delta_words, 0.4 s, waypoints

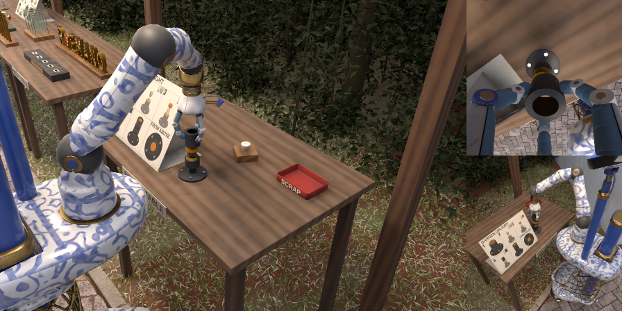R -116 675 1202, -1 100 0, -39 0 -92, 45, tips 0 -28 146, 27 15 146, -27 16 146. Base. Camera 838, 1 53 85, 100 -3 0

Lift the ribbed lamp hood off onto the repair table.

R right 47 down 25 near 81 cw 5 close 15t500521490i472485486m528485486 B500500500
